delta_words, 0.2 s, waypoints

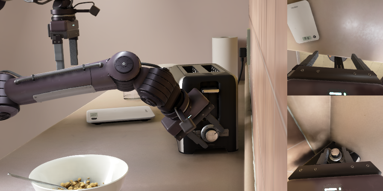R 146 304 1014, 61 66 44, -73 68 -2, 44. L -220 145 1238, 0 100 0, -15 0 -99, 110. Camera 359, -1 19 98, 100 4 0

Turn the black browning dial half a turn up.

R left 1 up 1 near 4 tipaway 0 open 7 L right 0 tipaway 0
